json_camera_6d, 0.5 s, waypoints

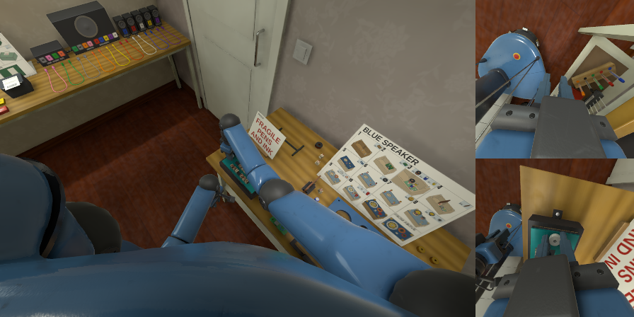R -29 -15 885, 0 51 86, 48 -76 44, 22. L -108 210 908, 0 51 86, 51 -74 44, 20. Base. Camera 1585, 0 -51 -86
{"right": {"position": [-0.029, -0.015, 0.885], "rotation": [-0.877, -0.414, 0.244, 0.481, -0.756, 0.445], "gripper": 0.022}, "left": {"position": [-0.108, 0.210, 0.908], "rotation": [-0.859, -0.442, 0.258, 0.512, -0.741, 0.435], "gripper": 0.020}, "base": [0.000, 0.000, 0.000]}

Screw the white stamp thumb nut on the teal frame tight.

{"right": {"position": [-0.029, -0.015, 0.885], "rotation": [0.113, -0.855, 0.505, 0.994, 0.096, -0.059], "gripper": 0.017}, "left": {"position": [-0.108, 0.210, 0.908], "rotation": [-0.859, -0.442, 0.258, 0.512, -0.741, 0.435], "gripper": 0.020}, "base": [0.000, 0.000, 0.000]}
